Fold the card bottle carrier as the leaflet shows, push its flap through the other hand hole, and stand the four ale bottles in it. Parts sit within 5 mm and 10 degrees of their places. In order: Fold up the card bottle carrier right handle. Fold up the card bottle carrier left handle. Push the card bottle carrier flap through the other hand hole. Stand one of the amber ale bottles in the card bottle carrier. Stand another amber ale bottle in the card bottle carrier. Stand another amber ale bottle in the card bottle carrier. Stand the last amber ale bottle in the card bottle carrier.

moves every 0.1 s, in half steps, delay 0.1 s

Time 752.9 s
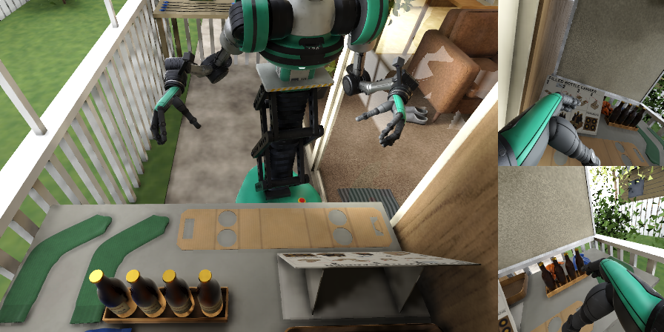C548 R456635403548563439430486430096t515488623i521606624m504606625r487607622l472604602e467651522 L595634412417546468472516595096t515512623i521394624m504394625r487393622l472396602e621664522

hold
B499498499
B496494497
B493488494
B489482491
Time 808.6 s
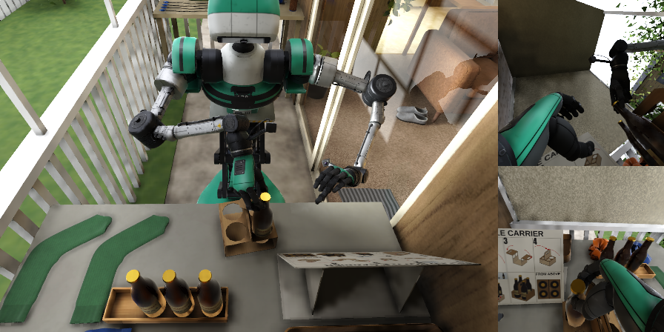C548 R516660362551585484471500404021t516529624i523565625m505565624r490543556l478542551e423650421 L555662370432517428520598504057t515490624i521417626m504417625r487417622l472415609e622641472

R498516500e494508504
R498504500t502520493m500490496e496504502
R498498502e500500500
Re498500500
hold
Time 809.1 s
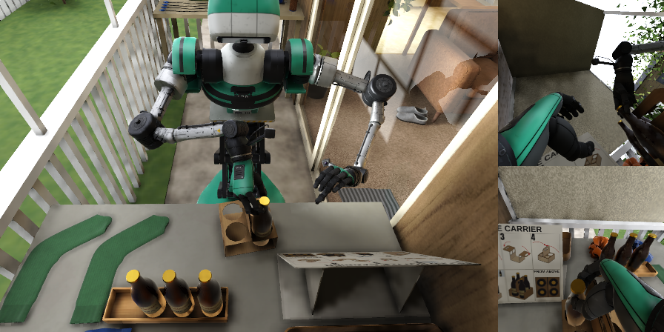C548 R516663362551585484470500404021t516529624i524565625m506565624r490543556l478542551e422652422 L555662371432517428520598504057t515490624i521417626m504417625r487417622l472415609e622641472

hold
R500500502t501510498i499495499m500495499
Rt499500500i500499500m500499500
Rt500499500i500501500m500501500
Rt500499500i500502500m500502500
Rt500499500i500503500m500503500
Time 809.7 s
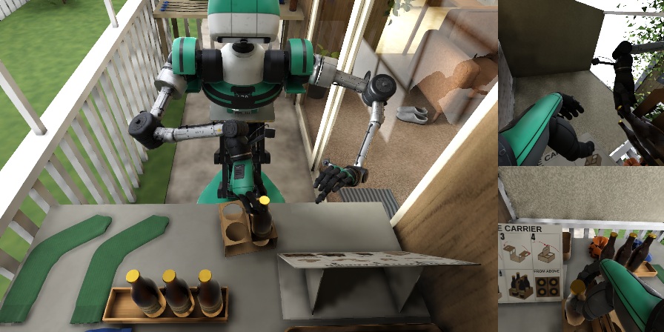C548 R516663362551585484470500404025t516526624i524566625m506565625r490543556l478542551e422652422 L555662371432517428520598504057t515490624i521417626m504417625r487417622l472415609e622641472

Rt500498500i500503500m500503500
Rt500491500i500508500m500509500r500498504l500499502
R500500500t499490499r500499503l501497503
Rt499492500r500498507l501498505
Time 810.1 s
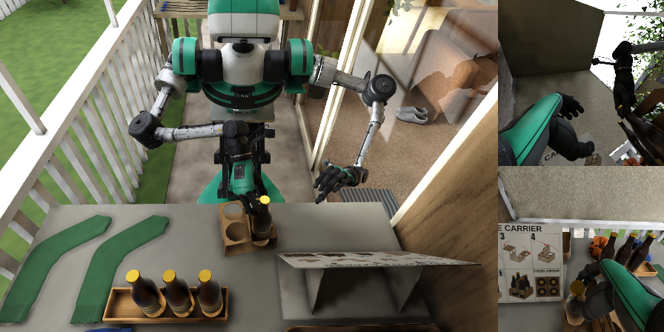C548 R516663362551585484471500404033t516523624i524571625m506570625r490543557l478541552e422652422 L555662371432517428520598504057t515490624i521417626m504417625r487417622l472415609e622641472

Rt499498500
Rr500500504
Rt500502500r500500502l500500502
R500494500r500500502
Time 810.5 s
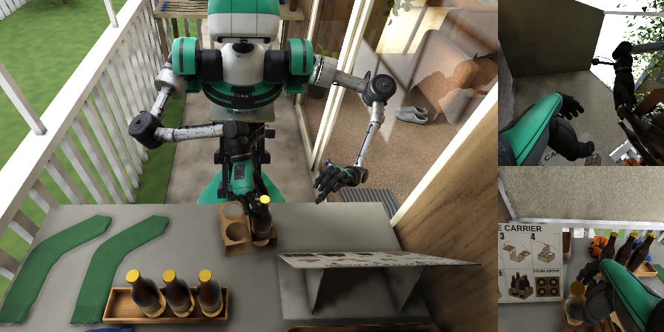C548 R516664362551585484470500404045t515516624i524576625m506576625r490541563l479539557e422653422 L555662371432517428520598504057t515490624i521417626m504417625r487417622l472415609e622641472

R500484500l500500502
R500464500r500500502l500500502
R498440500
R488428494500502498500
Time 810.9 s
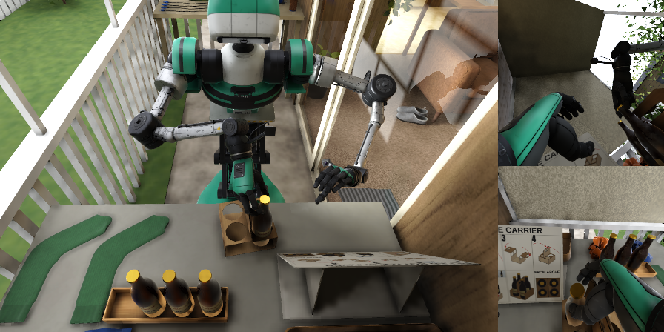C548 R516661362551585484471500404044t515517624i523576625m506576625r490541565l478539559e423651422 L555662371432517428520598504057t515490624i521417626m504417625r487417622l472415609e622641472

R471432479500506498500
R444452462500512498500e476472501
R416470443498516500500
R399484432498520500500
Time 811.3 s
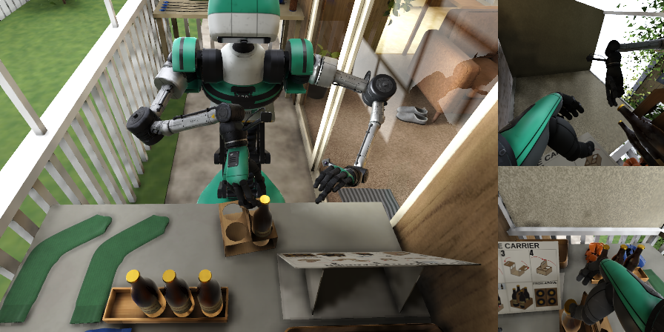C548 R510648358551584482467500406044t515517624i523576625m506576625r490541566l478539560e422645421 L555662371432517428520598504057t515490624i521417626m504417625r487417622l472415609e622641472

R395488428498522498500
R395490426498522498500
R395492426498522500500e472488509
R397492428498520500500e474484509
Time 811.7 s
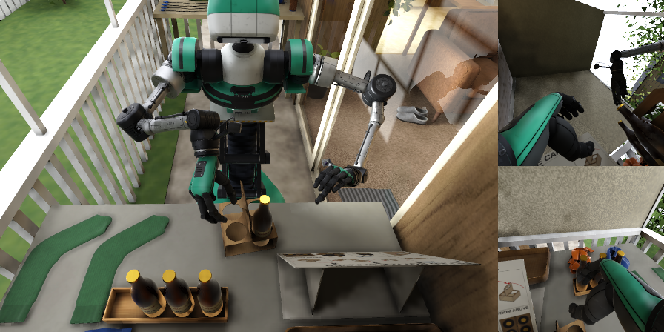C548 R490645343549583474453500411044t515517624i523576625m506576625r490541566l478539560e415644423 L555662371432517428520598504057t515490624i521417626m504417625r487417622l472415609e622641472

R399496432500520498500
R405500434498520498500
R410508438498520498500
R416512443498518500500
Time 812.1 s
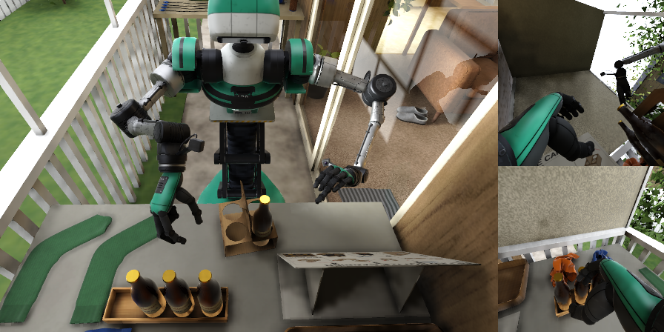C548 R469644329546583468442500419044t515517624i523576625m506576625r490541566l478539560e411641424 L555662371432517428520598504057t515490624i521417626m504417625r487417622l472415609e622641472

R418514443498518500500
R420516445498518500500
R422516447498516498500
R432514453498514498500
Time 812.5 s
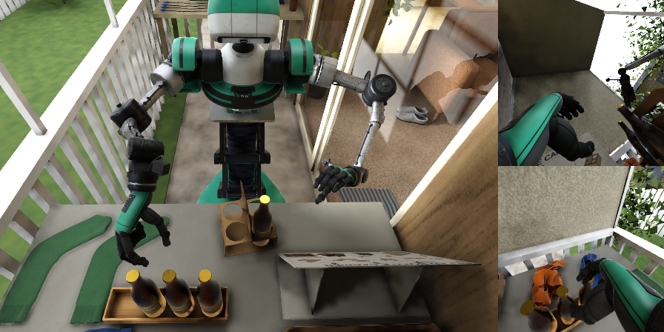C548 R452647316542582462432500426044t515517624i523576625m506576625r490541566l478539560e411641424 L555662371432517428520598504057t515490624i521417626m504417625r487417622l472415609e622641472

R449510464498512500500
R473506479
R490502492
hold
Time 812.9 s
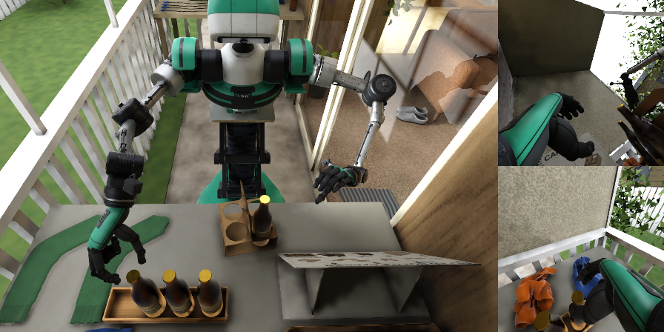C548 R441649309539582458427500432044t515517624i523576625m506576625r490541566l478539560e414639423 L555662371432517428520598504057t515490624i521417626m504417625r487417622l472415609e622641472

R500498502
hold
R500502500
R500512500e494500502
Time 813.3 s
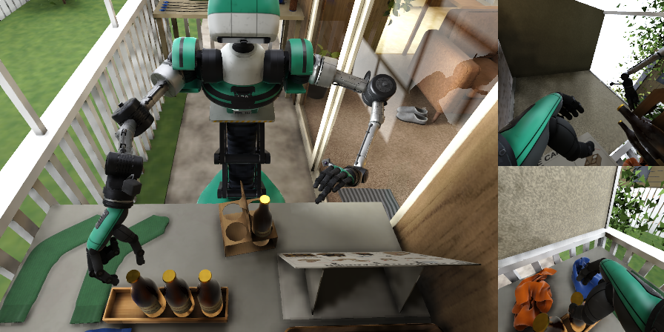C548 R441649308539582458427500432044t515517624i523576625m506576625r490541566l478539560e414639423 L555662371432517428520598504057t515490624i521417626m504417625r487417622l472415609e622641472

R502526500t500501500
R502538502
R502546502t500503500i500497500m501498500
R500542502t500505500i500495500m501496500
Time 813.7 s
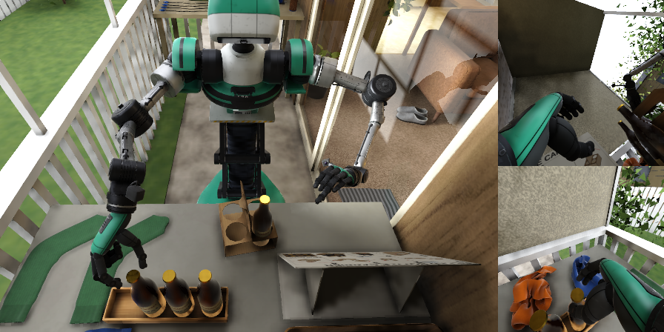C548 R441655308539582458427500432043t515518624i523576625m506576625r490541566l478539560e413641423 L555662371432517428520598504057t515490624i521417626m504417625r487417622l472415609e622641472

R500534500t500507500i500493500m500494500
R500520500t500511500i500490500m500489500
R500510500t500502500i500499500m500498501
Rt500505499i500497499m500498499r500500499l501500499
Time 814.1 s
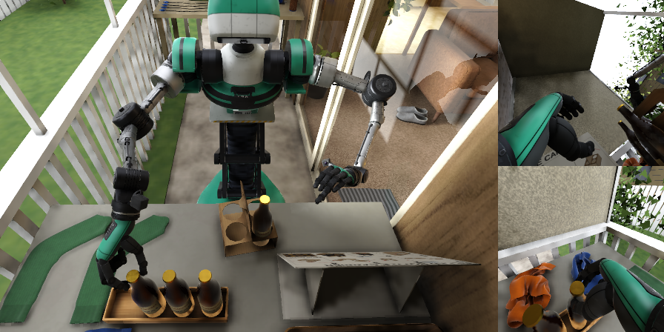C548 R442661308539582458427500432025t515526624i524566626m506566625r490541566l478539560e412645424 L555662371432517428520598504057t515490624i521417626m504417625r487417622l472415609e622641472

Rt501512496i499495498m500497498r500500497l501500497
Rt502521493i499490497m499492496
Rt502519494r500500497l501500497
Ri499489497m500492497r500500497l501500497
Rm500492498
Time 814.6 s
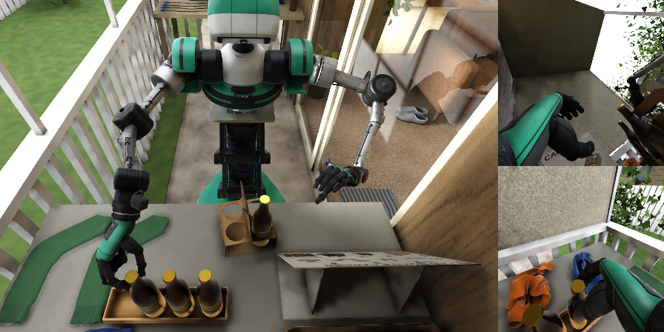C548 R442662308539582458427500432021t515530623i524566625m506566623r490541563l479539557e412645424 L555662371432517428520598504057t515490624i521417626m504417625r487417622l472415609e622641472

Ri498488497r500500497l500500498
Rt502518494i498489497r500500497l500500498
hold
Rt502519494r500501497l500501498
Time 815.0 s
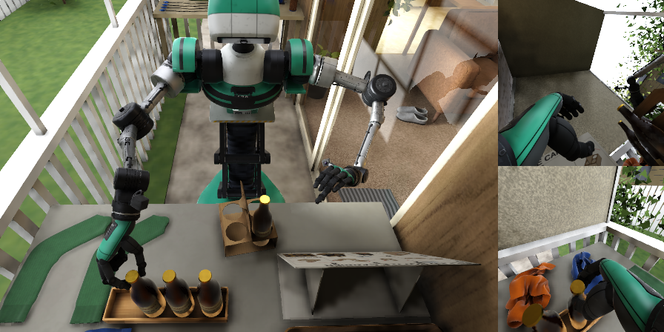C548 R442662308539582458427500432021t515529623i523565625m506565624r491540559l479539553e412645424 L555662371432517428520598504057t515490624i521417626m504417625r487417622l472415609e622641472

hold
hold
Rr499501499l500501499
hold
R500500500
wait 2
R500490500
R500476502
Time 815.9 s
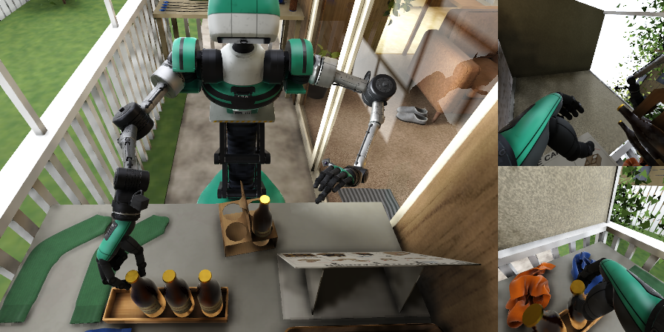C548 R442661308539582458427500432021t515529623i523565625m506565624r490542556l478541551e412645424 L555662371432517428520598504057t515490624i521417626m504417625r487417622l472415609e622641472

R500452506
R503430516498498500500
R506418538498494500500
R512422561500492500500e461482518
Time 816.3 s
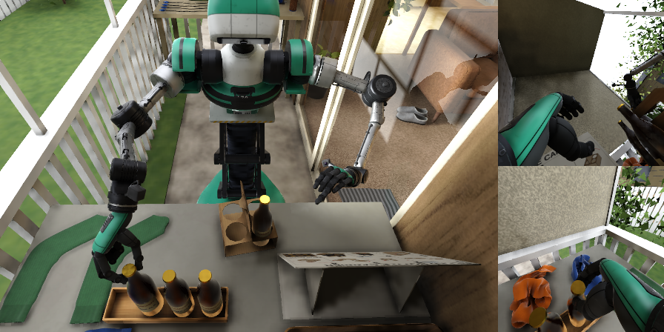C548 R442653310539582458427500431021t514529623i523565625m506566624r490542556l478541551e412642424 L555662370432517428520598504057t515490624i521417626m504417625r487417622l472415609e622641472

R515426581500488500500e449486526
R522432593502486500500e449490530
R534438599502484500500e455492528
R546440598502484502500
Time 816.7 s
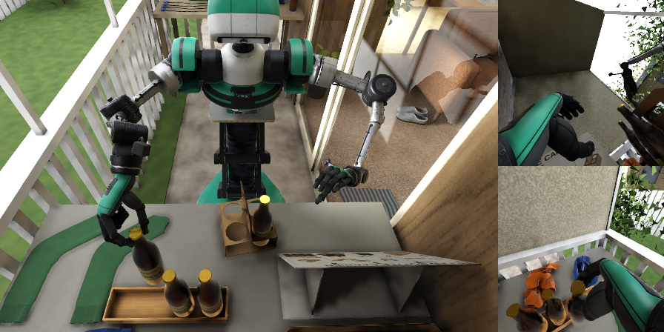C548 R445639326542582461433499426021t514529623i523565625m506566624r490542556l478541551e403640428 L555662370432517428520598504057t515490624i521417626m504417625r487417622l472415609e622641472

R560442597502482502500
R570442593502482500500
R576442593502482500500
R578442593502482500500t505518495m500492497r500501499l500501500
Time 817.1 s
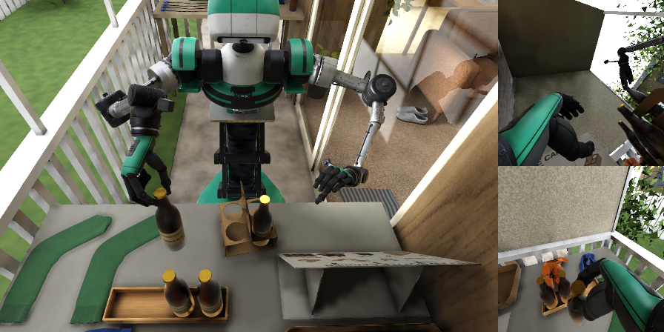C548 R457629345545583467441499419021t514529623i523565625m506566624r490542556l478541551e398638431 L555662371432517428520598504057t515490624i521417626m504417625r487417622l472415609e622641472

R578442593502482500500
R578444593502482502500e523472483
R578444593502482502500e527466481
R578444591502482500500e529462481
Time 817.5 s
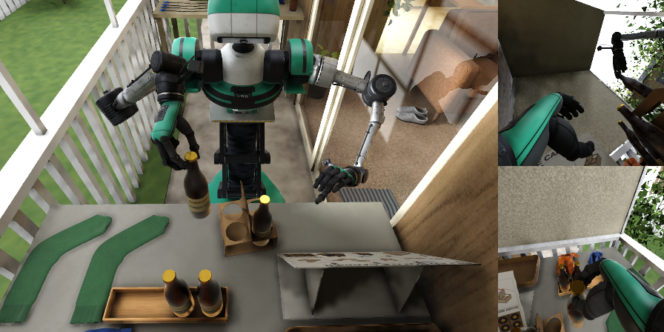C548 R475617366548584473452499412021t515529624i523565625m506565624r490543556l478542551e403632428 L555662370432517428520598504057t515490624i521417626m504417625r487417622l472415609e622641472

R578444589502482500500e525446487
R581448581502482500500e524428493
R588458560502482500500e534436489
R595470534502482500500
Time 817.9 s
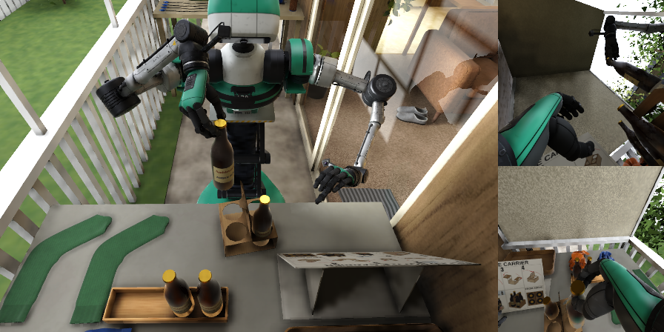C548 R489609381550584479462499408021t515529624i523565625m506565624r490543556l478542551e406623426 L555662370432517428520598504057t515490624i521417626m504417625r487417622l472415609e622641472

R600486506502484502500
R598500490500484500500
R581526485500488500500
R554548490500492500500
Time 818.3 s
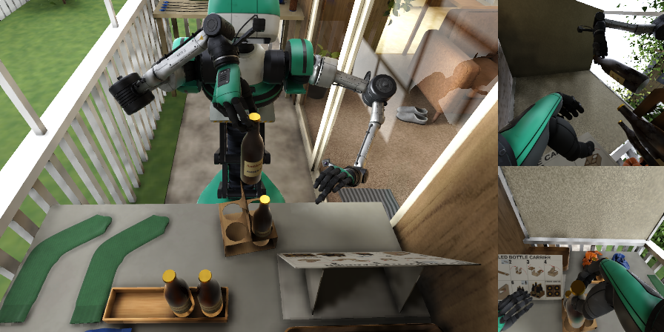C548 R510609382551585486473500404021t515529624i523565625m506565624r490543556l478542551e422617421 L555662370432517428520598504057t515490624i521417626m504417625r487417622l472415609e622641472

R524572495
R502590498498498498500e474550501
R492598498e464554507
R492594500e466548509
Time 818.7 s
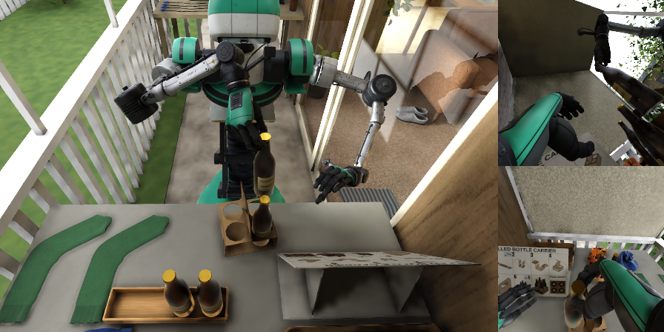C548 R513626381551585487475500403021t515529624i523565625m506565624r490543556l478542551e419627420 L555662371432517428520598504057t515490624i521417626m504417625r487417622l472415609e622641472

R494578502500500500500
R496560502
R498536502
R498520502
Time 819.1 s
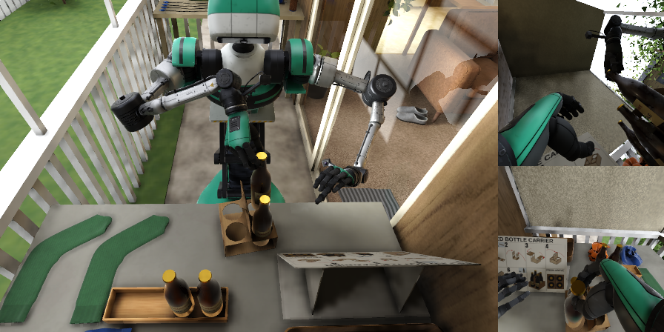C548 R512639381551585487475500403021t515529624i523565625m506565624r490543556l478542551e416633421 L555662371432517428520598504057t515490624i521417626m504417625r487417622l472415609e622641472

R498506502
hold
hold
hold
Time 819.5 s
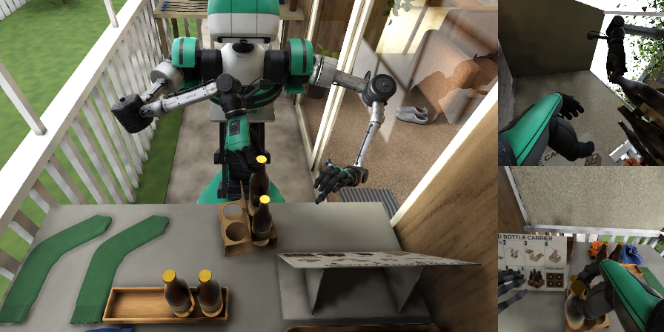C548 R512641381551585487475500403021t515529624i523565625m506565624r490543556l478542551e415635422 L555662371432517428520598504057t515490624i521417626m504417625r487417622l472415609e622641472

hold
hold
R500494502
hold
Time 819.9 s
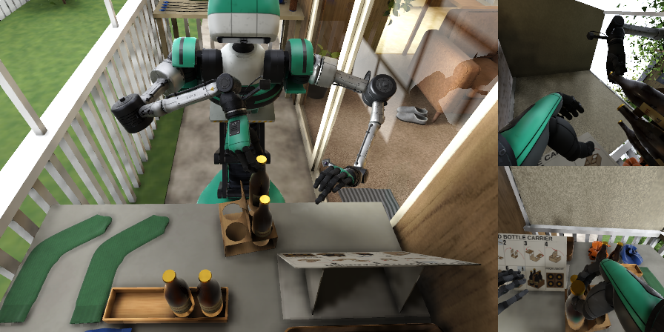C548 R512641381551585487475500403021t515529624i523565625m506565624r490543556l478542551e415634422 L555662371432517428520598504057t515490624i521417626m504417625r487417622l472415609e622641472

hold
hold
R498498502
R496500502
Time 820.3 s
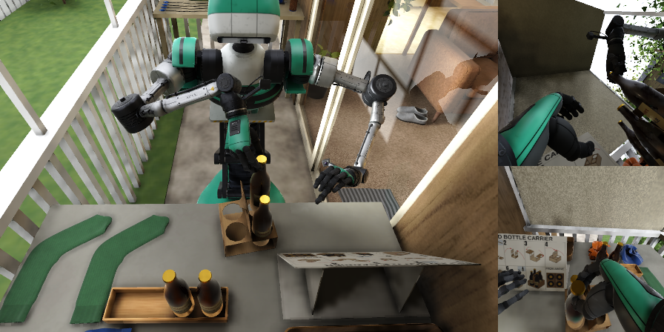C548 R512641381551585487475500403021t515529624i523565625m506565624r490543556l478542551e415634422 L555662371432517428520598504057t515490624i521417626m504417625r487417622l472415609e622641472

R496502502t502519494i499488497
R496504502
R496506502
R496506502
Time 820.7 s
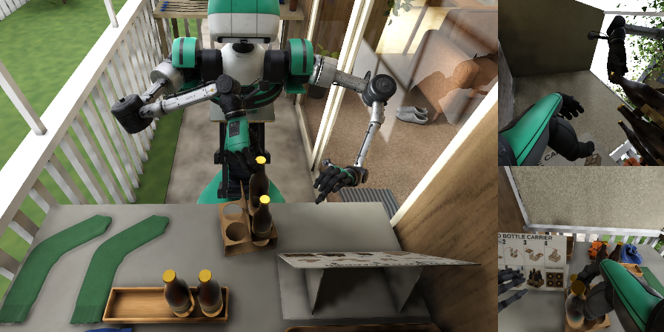C548 R512643381551585487475500403021t514529624i524565625m506565624r490543556l478542551e414635422 L555662371432517428520598504057t515490624i521417626m504417625r487417622l472415609e622641472

R498506502
R500506502
R500506502t505519494i498489496
R498504502
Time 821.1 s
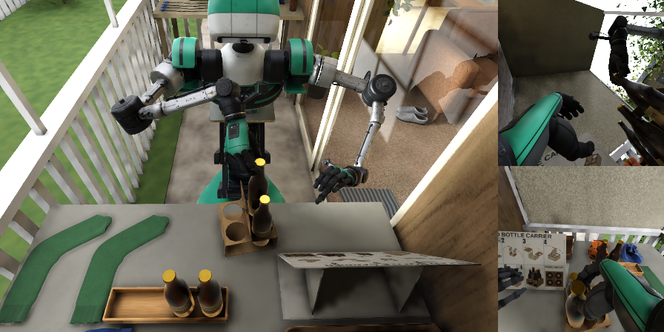C548 R512645381552585487475500403021t514529624i524565625m506565624r490543556l478542551e414637422 L555662371432517428520598504057t515490624i521417626m504417625r487417622l472415609e622641472

R498504502
R500502502
R500502502
hold
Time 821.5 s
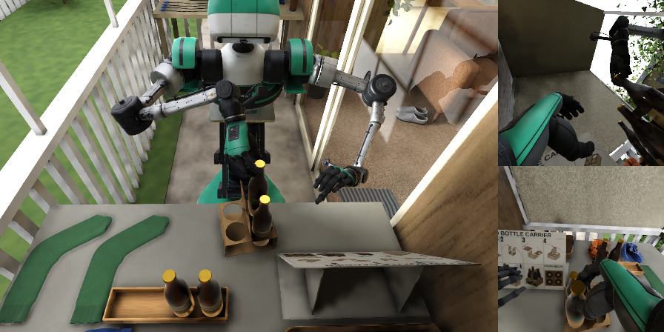C548 R512646381552585487475500403021t515529624i524565625m506565624r490543556l478542551e414637422 L555662371432517428520598504057t515490624i521417626m504417625r487417622l472415609e622641472

hold
hold
R498512502
R498530500
